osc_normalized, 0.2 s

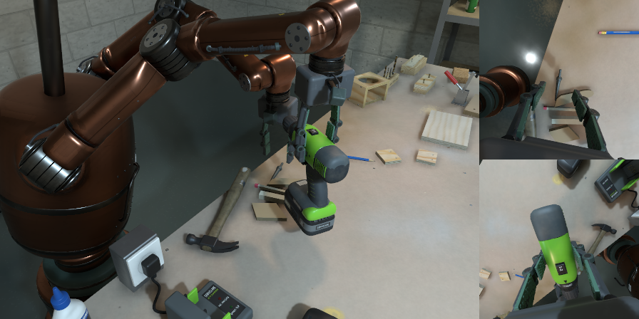R 697 -326 268, -1 5 -100, -97 -26 0, 56. L 672 -64 83, 5 6 -100, 78 -63 0, 66. Camera 484 -984 722, 6 81 -58, 100 -10 -2

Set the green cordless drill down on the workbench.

[0.000, 0.000, 0.000, 0.000, 0.000, 0.000, 0.32, 0.002, 0.001, -0.028, 0.001, -0.009, 0.058, 0.04]
